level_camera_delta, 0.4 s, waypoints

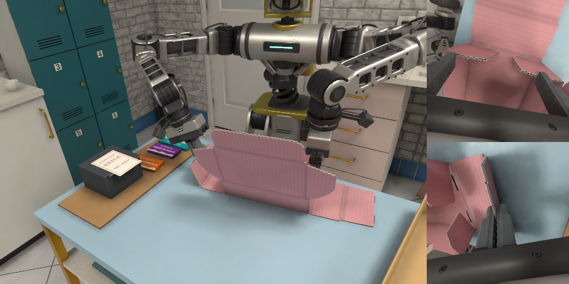R -61 486 742, 39 90 -17, -83 43 37, 2. L 223 444 622, 5 99 11, -40 12 -91, 109. Base. Camera 534, -3 50 86, 100 6 0

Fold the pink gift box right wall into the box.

R500500499501500502498 L490500480493501503501 B500500500
